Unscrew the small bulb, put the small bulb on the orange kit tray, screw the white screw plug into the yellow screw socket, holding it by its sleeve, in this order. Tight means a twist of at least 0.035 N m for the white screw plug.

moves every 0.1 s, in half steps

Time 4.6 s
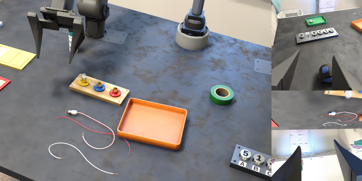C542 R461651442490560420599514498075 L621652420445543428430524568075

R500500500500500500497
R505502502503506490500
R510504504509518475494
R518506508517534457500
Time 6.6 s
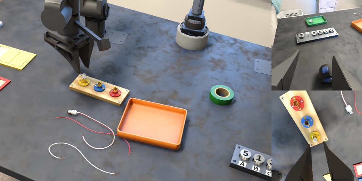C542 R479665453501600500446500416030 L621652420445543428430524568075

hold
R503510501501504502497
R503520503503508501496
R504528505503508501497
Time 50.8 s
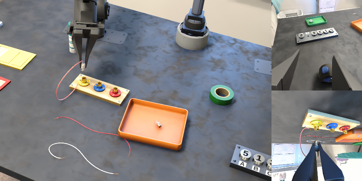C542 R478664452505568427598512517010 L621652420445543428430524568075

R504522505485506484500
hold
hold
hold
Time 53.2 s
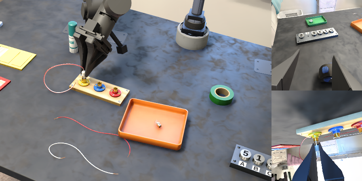C542 R478670453456562435585507448010 L621652420445543428430524568075

R500486500
R500486500
hold
hold
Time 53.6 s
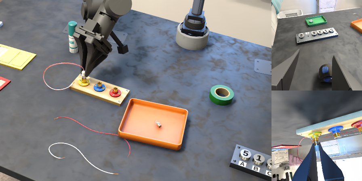C542 R478670453456562435585506448010 L621652420445543428430524568075

hold
R500490500
R500494500501500502516
R500496500
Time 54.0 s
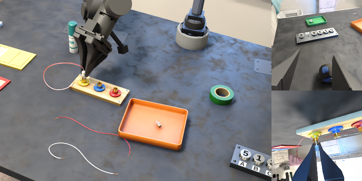C542 R478670453456562435585506448016 L621652420445543428430524568075

hold
hold
R500496500502500499500
R500494500516492492500
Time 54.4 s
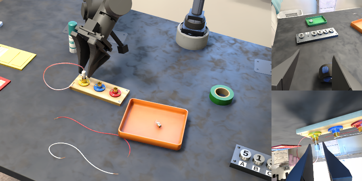C542 R478670453456563436585506448026 L621652420445543428430524568075

R503496501535482480500
R501496502556462473500
R501498504570442470500
R500498504573424478500
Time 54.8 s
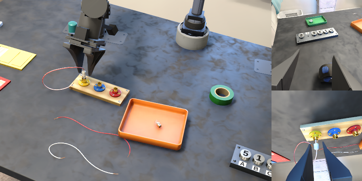C542 R478669453485589458597505478026 L621652420445543428430524568075

R499498503568414486500
R496498501557406497500
R497498499545402504500
R496498500534398510500
